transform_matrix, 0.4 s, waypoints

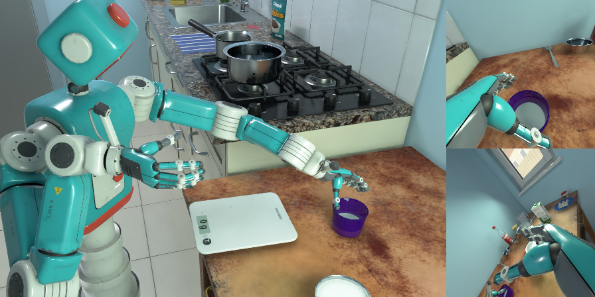R 358 -91 329, 55 83 7, 83 -54 -13, 63, tips 10 -8 81, 14 69 82, 3 70 83, -8 70 80, -19 69 68. L 545 240 85, 60 -25 -76, -38 -93 1, 63, tips 10 18 75, 14 -80 75, 3 -81 76, -8 -81 74, -19 -79 60. Camera 636 -474 616, -43 74 -51, 87 49 -1
right matrix: 0.068 0.829 0.555 0.358 -0.126 -0.544 0.829 -0.091 0.990 -0.126 0.068 0.329; gripper: 0.063; thumb: 0.010 -0.008 0.081; index: 0.014 0.069 0.082; middle: 0.003 0.070 0.083; ring: -0.008 0.070 0.080; little: -0.019 0.069 0.068
left matrix: 0.707 -0.380 0.596 0.545 -0.286 -0.925 -0.249 0.240 0.646 0.006 -0.763 0.085; gripper: 0.063; thumb: 0.010 0.018 0.075; index: 0.014 -0.080 0.075; middle: 0.003 -0.081 0.076; ring: -0.008 -0.081 0.074; little: -0.019 -0.079 0.060

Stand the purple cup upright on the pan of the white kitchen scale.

right matrix: 0.067 0.829 0.555 0.358 -0.126 -0.544 0.829 -0.090 0.990 -0.125 0.068 0.329
left matrix: 0.710 -0.380 0.593 0.546 -0.292 -0.925 -0.243 0.240 0.641 -0.001 -0.768 0.048; index: 0.014 -0.080 0.076
